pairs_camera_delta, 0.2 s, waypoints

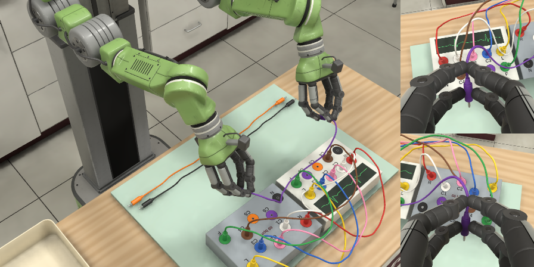R 87 114 1067, 45 80 40, -60 60 -53, 0, tips 18 -5 147, 18 7 148, -18 8 147, -18 -14 147. L 297 -46 1207, 28 91 30, -87 38 -32, 0, tips 18 5 148, 18 -6 149, -18 -9 147, -18 13 147. Base. Camera 1082, -1 -67 -75

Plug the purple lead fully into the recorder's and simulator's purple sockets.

R: position x=+42 y=-2 z=+10 rotation rx=-8.4 ry=+10.5 rz=-3.9 grip=+1 thumb thumb_x=+0 thumb_y=+9 thumb_z=-4 index index_x=+0 index_y=-13 index_z=-6 middle middle_x=+0 middle_y=-11 middle_z=-5 ring ring_x=+0 ring_y=+12 ring_z=-5 | L: position x=-13 y=+33 z=-20 rotation rx=-11.5 ry=+2.6 rz=-7.5 thumb thumb_x=+0 thumb_y=-10 thumb_z=-5 index index_x=+0 index_y=+16 index_z=-7 middle middle_x=+0 middle_y=+11 middle_z=-5 ring ring_x=+0 ring_y=-11 ring_z=-5
